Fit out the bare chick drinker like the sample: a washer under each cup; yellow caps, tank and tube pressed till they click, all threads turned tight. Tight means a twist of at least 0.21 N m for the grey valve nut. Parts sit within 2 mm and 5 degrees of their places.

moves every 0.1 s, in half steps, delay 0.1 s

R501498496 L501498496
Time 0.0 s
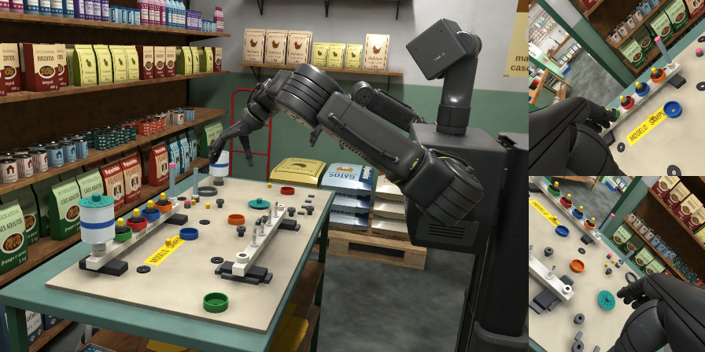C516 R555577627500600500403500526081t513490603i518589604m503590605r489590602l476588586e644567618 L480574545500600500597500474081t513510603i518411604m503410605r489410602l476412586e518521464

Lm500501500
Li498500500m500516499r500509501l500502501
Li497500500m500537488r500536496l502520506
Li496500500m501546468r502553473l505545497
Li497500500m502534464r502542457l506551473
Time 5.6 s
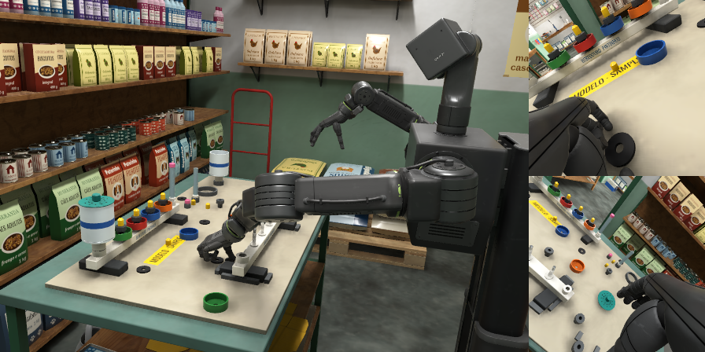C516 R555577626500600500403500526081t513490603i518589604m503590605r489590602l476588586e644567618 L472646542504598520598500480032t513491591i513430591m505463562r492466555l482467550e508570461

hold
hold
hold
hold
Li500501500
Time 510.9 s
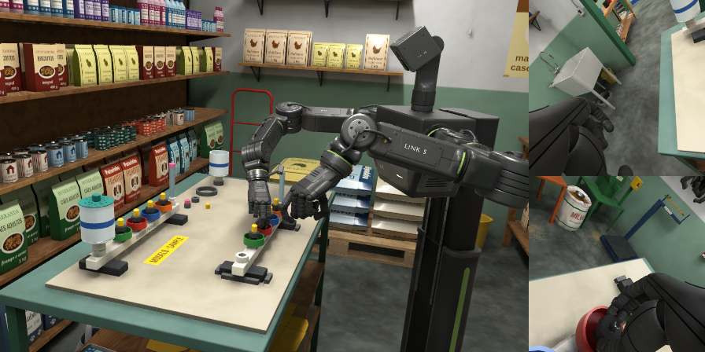C516 R503622562500600500515500401024t513517604i520554605m505555606r492534555l482533550e524558651 L520582462500600501591499540028t513489590i513432592m505463562r491466555l482467550e615554458

R500500504500594500500t501512498i499496499m500496498r500500499l500500499e507406488
R502498505500600500500t502519495i499492497m500492496r500500497l500500498e506430490
R506496502498600499500t503526491i498487495m499489494l501500498e501484496
R504498501497610501500t505527490i498485494m499486493r500500498l501500498
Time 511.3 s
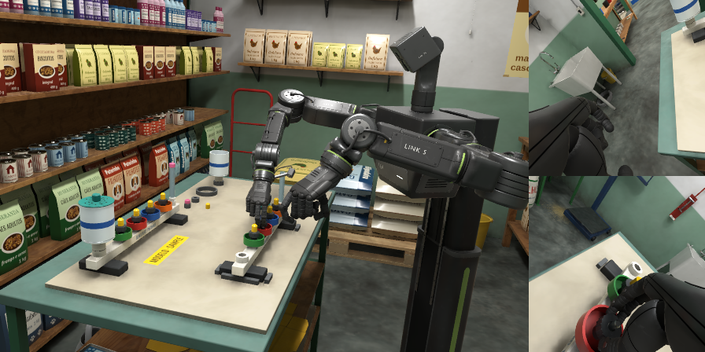C516 R502623562500600502467502405020t510521604i520553605m505554605r492534553l482533549e525548650 L520582462500600501591499540028t513489590i513433592m505463562r491466555l482467550e615555458

R502496501497624503500t508526491r500500498l501500498
R499494502497636503500r500500498l500500498e490528443
R500494500497640503500t511525491r500500498l500500498e493498414
R502496501499642502500e502462379
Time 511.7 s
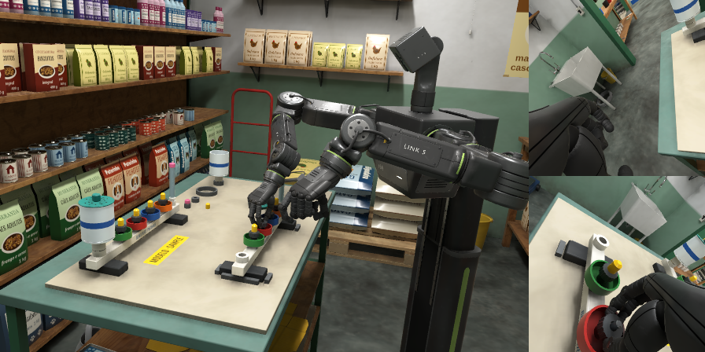C516 R502623562501600501416501446018t506522603i521552605m505554605r492534551l482533546e523552644 L520582462500600501591499540028t513489590i513432592m505463562r491466555l482467550e615555458

R502496501501640503500t513526490r500500498l500500498e516434354
R501494503501608503500e521436379
R504498501500466500500t519526490i496488495m500484493r500501498l500501498e496522539
hold
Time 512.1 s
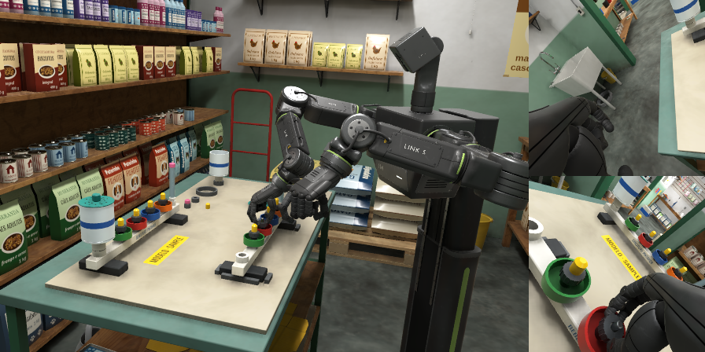C516 R502623562501600500401501510017t506523603i522550604m504555605r492534549l482533544e525544629 L520582462500600501591499540028t513489590i513432592m505463562r491466555l482467550e615555459

Rt515525490m500481491
hold
Rt506525490m497484492r499501499l500501499
R503498499499506502500
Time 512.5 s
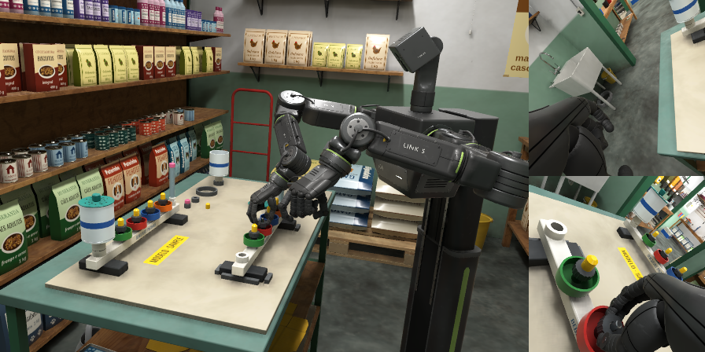C516 R502623562501600500403501475018t515522604i520552605m507554605r492535547l482534543e523549639 L520582463500600500591499540028t513489590i513433592m505463562r491466555l482467550e615555459

R504496501499520502500e501494481
R503494503500534504500e504480463
R501494503501544503500e506472451
R501494503501548503500e509470443
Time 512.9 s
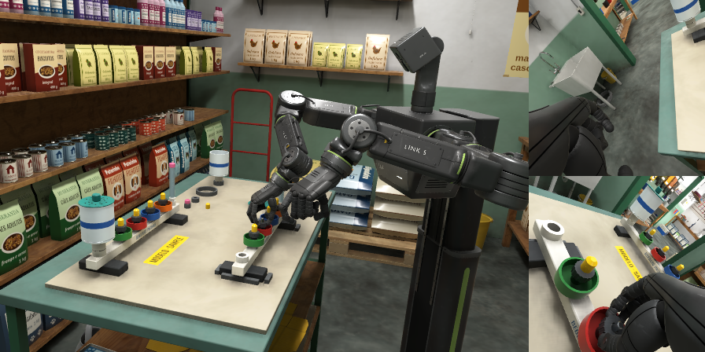C516 R502623562500600500401500486018t513522604i520551605m503555605r491536547l482535542e524547634 L520582462500600501591499540028t513489590i513432592m505463562r491466555l482467550e615555458

R501494503500550500500e511470444
R501496503500542500500e511474449
R500496504500528500500
hold
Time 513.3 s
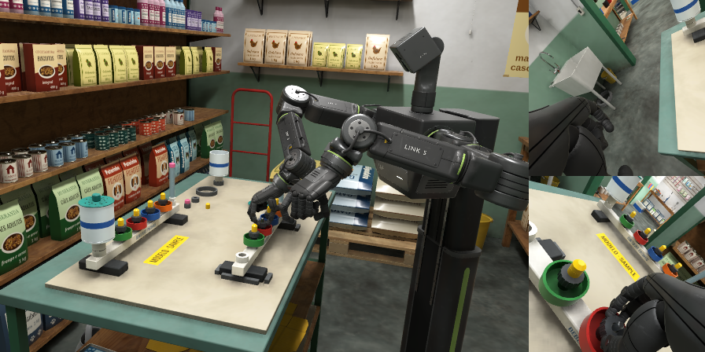C516 R502623562500600500401500510018t509522604i520550604m503555605r491536547l482535542e525543627 L520582462500600501591499540028t513489590i513433592m505463562r491466555l482467550e615555458

hold
Rt513526490i497489495r500501500
hold
R503498503500500500500
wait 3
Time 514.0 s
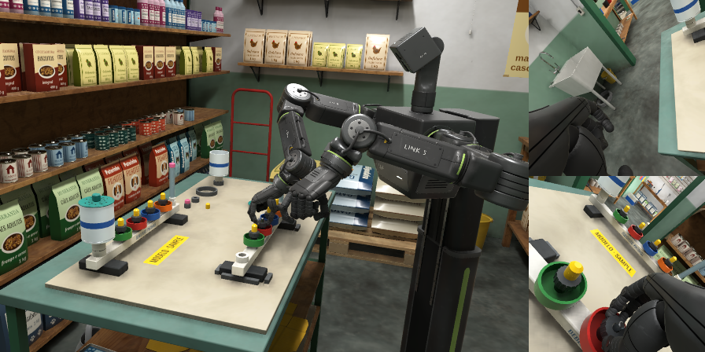C516 R502623562500600500401500513018t509522603i520550604m503555605r491536547l482535542e525543626 L520582462500600501591499540028t513489590i513432592m505463562r491466555l482467550e615555458

R500496504500504500500t513524492i498489496
Rt506511497i499495498m501493497
R500494506t500499500i500501500m500501500
R500494504499504502500
R500488504t501499500i499502500m499501500e503488497
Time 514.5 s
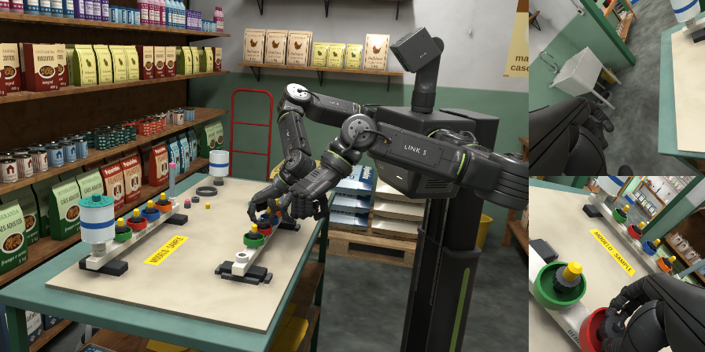C516 R502622562500600500401500514022t508520604i521552605m503556605r491536547l482535542e525543626 L520582462500600501591499540028t513489590i513432592m505463562r491466555l482467550e615555458

R502480505t501499500i499502500m500502500e507478492
R503466503t501497500i500503500m500504500e512460492
R500454504t502492500i500511500m501509500r500499503l501498502e513458501
R489452522500496500500t503493501i500512501m502508500l500498505e508462523
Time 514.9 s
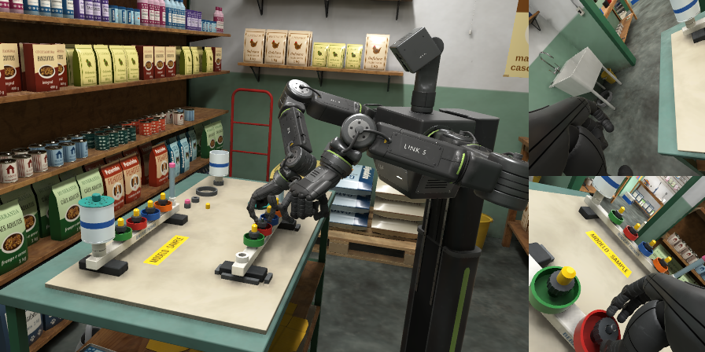C516 R502618562499600500401499515031t509516604i520558605m503561605r491536547l482534543e527538626 L520582462500600501591499540028t513489590i513432592m505463562r491466555l482467550e615555459

R476462544500490500500r500498506l500499503e504472551
R460482577501484498500r500500503l500500505e499484581
R447502599501480498500t501500500m501501500r500501503e495506603
R439516614500478500500r500500502e497518619
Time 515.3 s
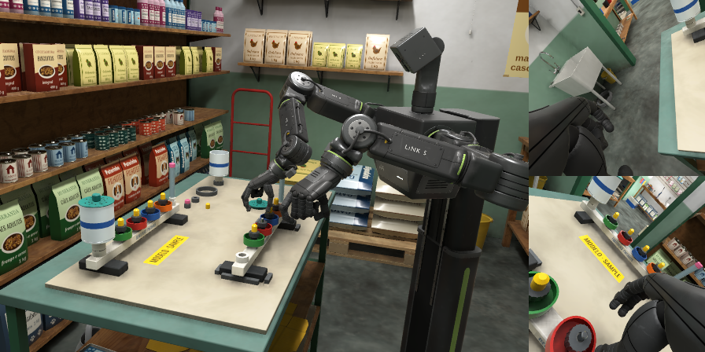C516 R497614571500600500400500508042t512511605i520566606m505566605r491535553l482533549e527534637 L520582462500600501591499540028t513489590i513432592m505463562r491466555l482467550e615555459

R437522619500478500500e500534627
R436524621500478500500e507548631
R436524621502478501500r500499501e515554628
R434526620501476503500e522558620
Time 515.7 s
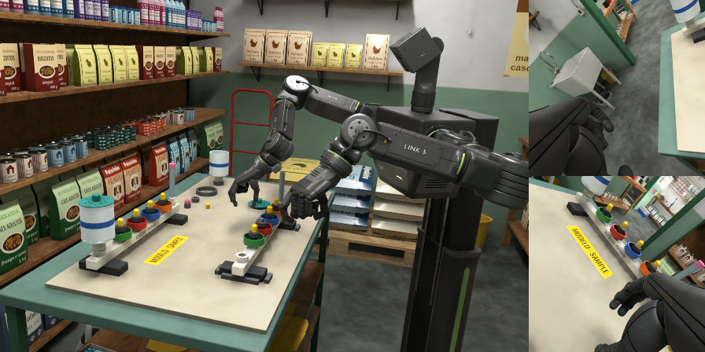C516 R486618590500600500400500496042t512512605i520566606m505567605r492534554l482533550e528540658 L520582462500600501591499540028t513489590i513433592m505463562r491466555l482467550e615555459

R434526620499476502500e528558610
R434524620499478502500r500500501e532544594
R434524620500478500500e536540585
R434524620500478500500e535540571
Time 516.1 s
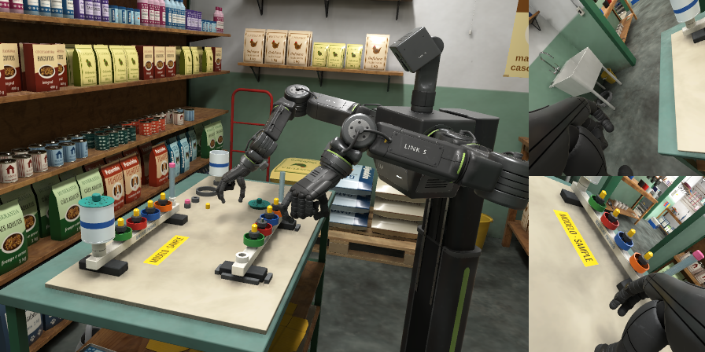C516 R475622609500600500402500483042t512512605i520566606m505567605r492534555l482533550e533548674 L520582462500600501591499540028t513489590i513433592m505463562r491466555l482467550e615555458

R434524620500478500500e533534560
R434524620501478503500
R435524619501478503500e522536537
R437522613501478503500e516536525
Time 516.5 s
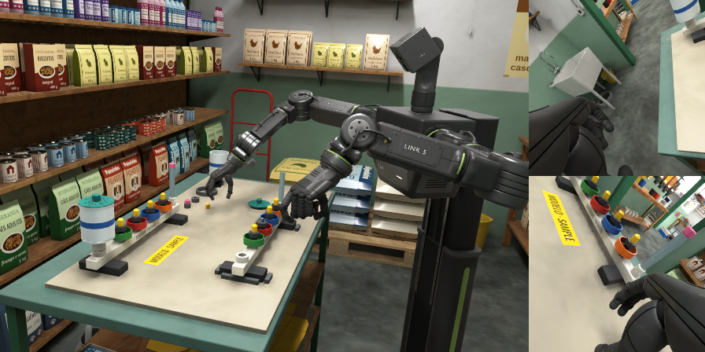C516 R464626628500600500404500470042t512512605i520566606m505567605r492534556l482533550e538553683 L520582462500600501591499540028t513489590i513433592m505463562r491466555l482467550e615555458

R442520606499480502500e508534514
R453516589499482502500
R464512570501486503500
R480506541
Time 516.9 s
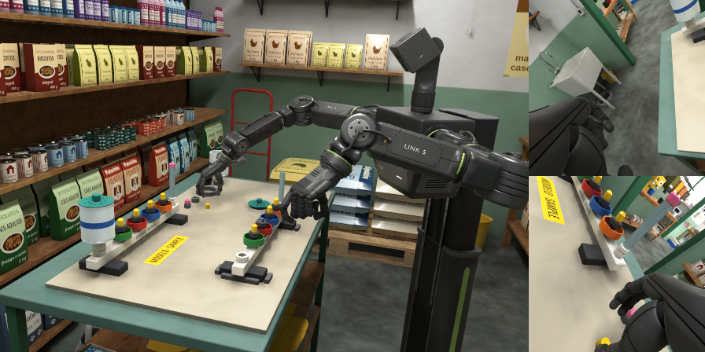C516 R456630643500600500408500461042t512512605i520566606m505567605r492534556l482533550e539559685 L520582462500600501591499540028t513489590i513433592m505463562r491466555l482467550e615555458

R490502520
hold
hold
hold
hold
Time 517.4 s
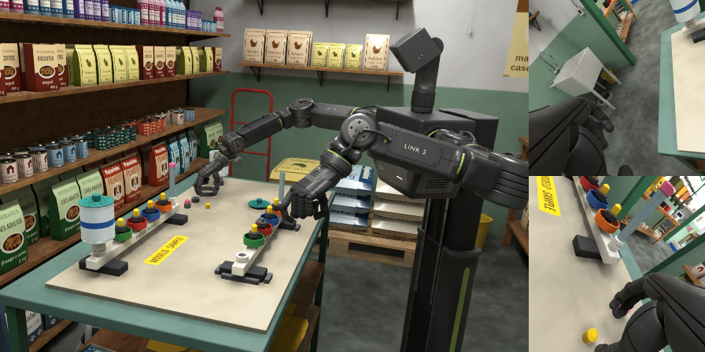C516 R454630646499600500409500459042t512512605i520566606m505567605r492534556l482533550e539560685 L520582462500600501591499540028t513489590i513432592m505463562r491466555l482467550e615555458

hold
R503498499
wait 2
R503518499t500505500i500495500m500495500
R502536501498500499500t501508499i499495499m500496499r500500499
R504552501t500502500i500497500m500498500r500499500
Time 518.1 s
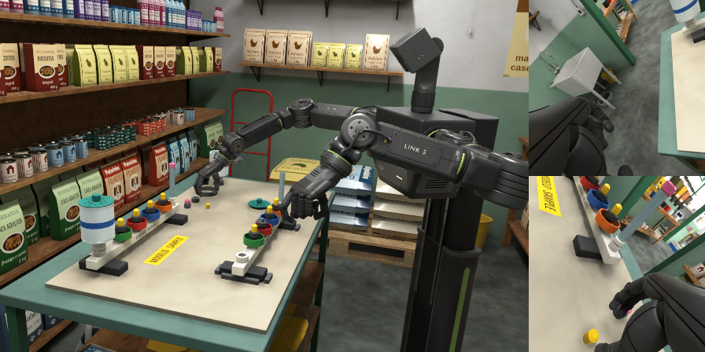C516 R454632645499600500409500459034t512516604i520562605m505563605r492534555l482533550e538561685 L520582462500600501591499540028t513489590i513432592m505463562r491466555l482467550e615555459

R504554501t500503500i500497500m500498500r500499500
R504546501t501513497i499492498m500493498r500500498l501500499
R502532501t500504500i500498500m500498500r500501500l501500500
R502518501500500500500t500497501i500503501
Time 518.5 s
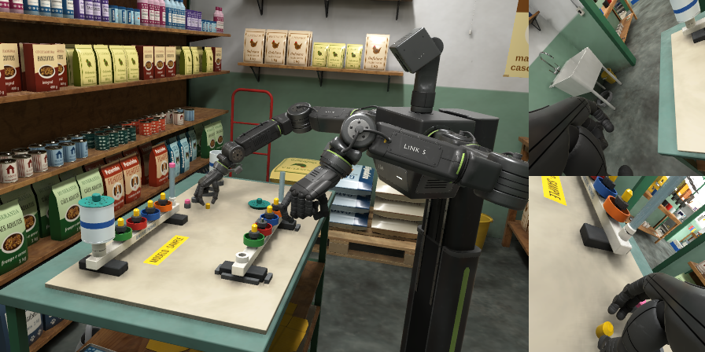C516 R454640646500600500409500459021t513524603i519557604m505559604r492534554l482533549e537565683 L520582462500600501591499540028t513489590i513433592m505463562r491466555l482467550e615555458

Ri501505501m500503501r500500501
hold
Rt500498500
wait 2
Rt500506500i500494500m500495500
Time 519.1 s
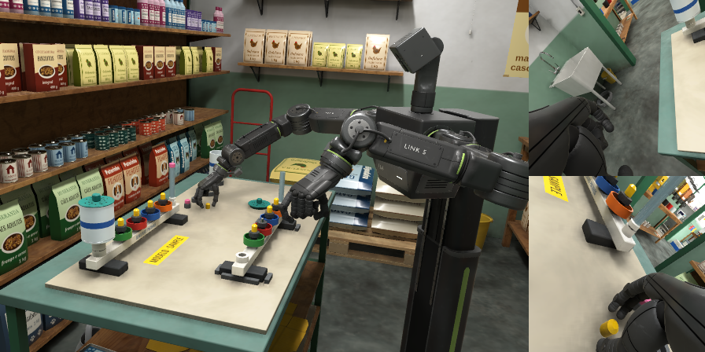C516 R454641646500600500409500459032t513517605i520562605m505562605r492534555l483533550e537565683 L520582462500600501591499540028t513489590i513433592m505463562r491466555l482467550e615555458

hold
Ri500494500m500495500
R502498501500502500500t500505500i500494500m500495500
Rt500504500i500494500m500495500
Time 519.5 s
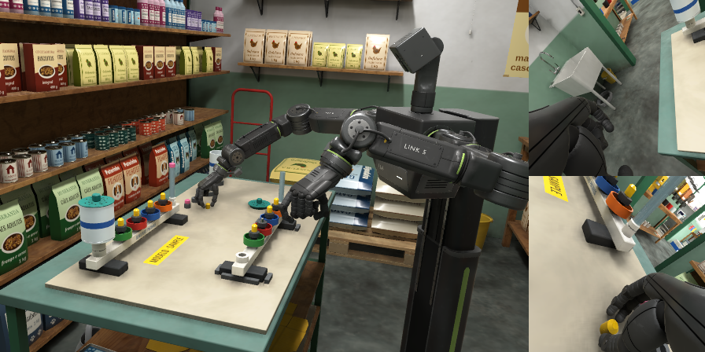C516 R454641646500600500409500459018t513524605i520554606m505555605r492534555l483533550e537565683 L520582462500600501591499540028t513489590i513432592m505463562r491466555l482467550e615555458

Rt500505500i500494500m500495500
Rt500505500i500494500m500495500
R504500500500502500500t500501500i499494500m500495500
Rt500504499i499497499m500499499
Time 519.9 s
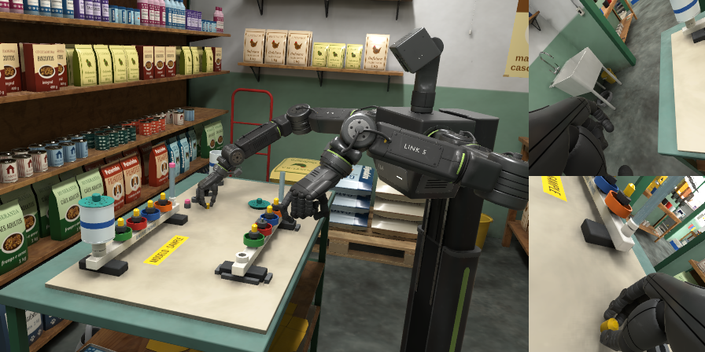C516 R454641646500600500408500460010t513527605i521548606m505551606r492534555l483533550e537565683 L520582462500600501591499540028t513489590i513433592m505463562r491466555l482467550e615555458

R504498500t501509497i499497498m500498498r500500499l500500499
R504488501t501514495i499496497m500496497r500500497l500500498
R503474497i499494498
R513458484m500494498r500500498l500500498e500470504
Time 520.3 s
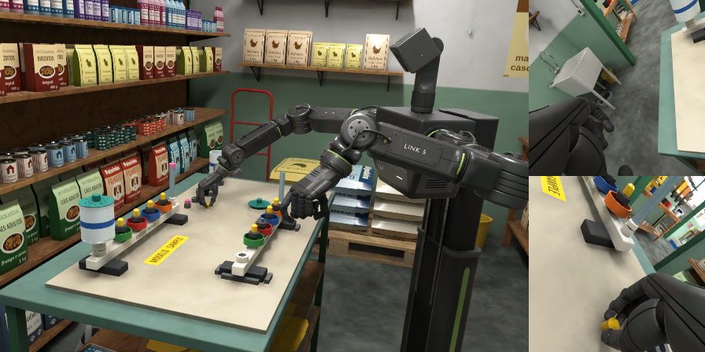C516 R454640646500600500408500461008t513529604i521549605m505551605r492534553l482533548e537564683 L520582462500600501591499540028t513489590i513432592m505463562r491466555l482467550e615555459

R523448462i498493498r500500498l500500498
R542448430500498500500r500500498
R558454406r500500498l500500498
R567460389
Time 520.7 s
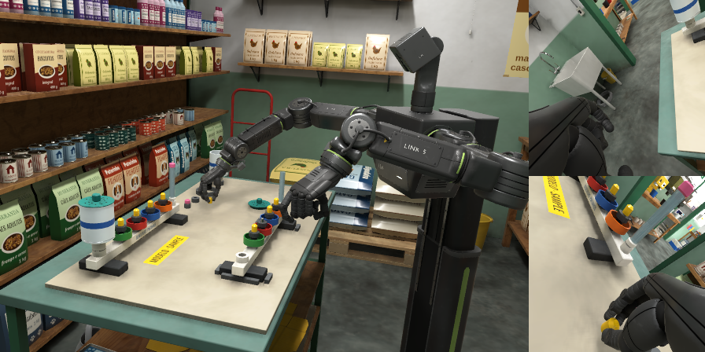C516 R459632637500600500408500460008t512529604i520549606m506551605r492533551l482533546e538558684 L520582462500600501591499540028t513489590i513433592m505463562r491466555l482467550e615555458

R571462384500498500500r500500498l500501498
R571462382e485478477
R571462382500498500500e479476466
R571464382500498500500r500501499l500501499
